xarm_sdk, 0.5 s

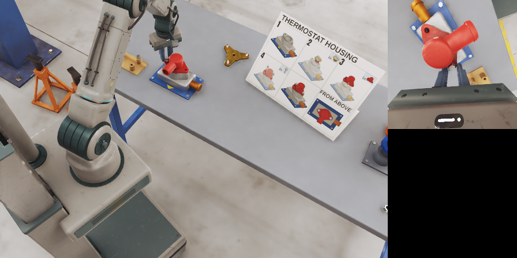R 528 223 112, 0 1 -100, -97 24 0, 20. Base. Camera -93 -567 1144, 38 38 -84, 73 -68 2
arm.set_servo_cartesian([528.4, 222.5, 112.2, 179.7, 0.5, -103.6])
arm.set_gripper_position(155)
base.move(0.0, 0.0, 0.0)

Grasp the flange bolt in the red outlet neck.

arm.set_servo_cartesian([524.8, 221.8, 112.9, 180.3, 0.6, -52.6])
arm.set_gripper_position(169)
